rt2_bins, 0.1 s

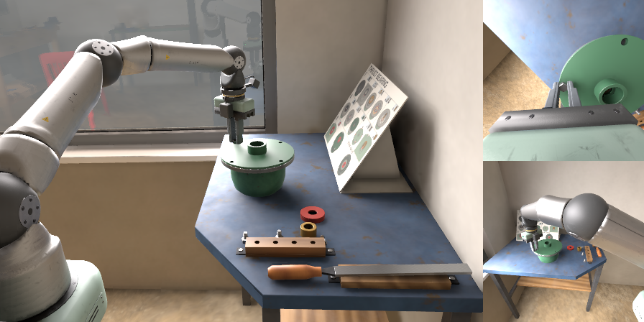R 637 -302 126, 0 1 -100, -56 -83 -1, 15. Camera -461 -428 553, 91 9 -41, 8 -100 -5

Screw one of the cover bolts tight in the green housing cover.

0 128 128 128 127 128 168 185
